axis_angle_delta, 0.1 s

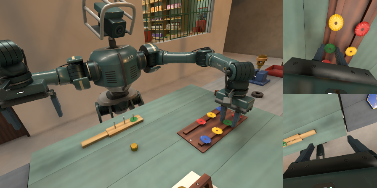R 358 -360 166, 1 0 -100, 0 -100 0, 110. L 569 281 27, 1 1 -100, -99 -11 -1, 35. Base. Camera 833 -189 415, -82 33 -47, 42 90 -10

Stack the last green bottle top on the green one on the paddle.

left position: 0.0 0.0 0.5; gripper: 3.0
base: 0.0 0.0 0.0
